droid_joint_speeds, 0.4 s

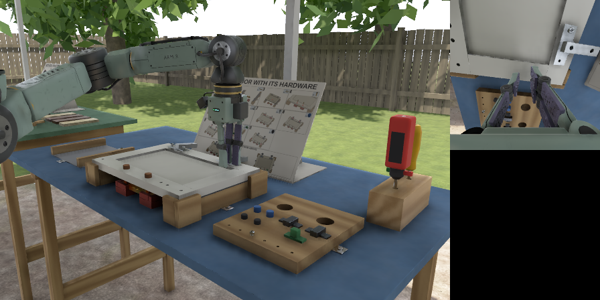R joints -32 104 82 100 -105 -96 13, 699 -164 108, 1 1 -100, 99 14 1, 21. Torso joints 618. Base. Camera 77 -779 360, 68 68 -26, 71 -71 0

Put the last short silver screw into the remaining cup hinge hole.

[0.38, -0.01, 0.04, 0.15, 0.01, 0.07, -0.02, 0.82, -0.002, 0.000, 0.000, 0.000]
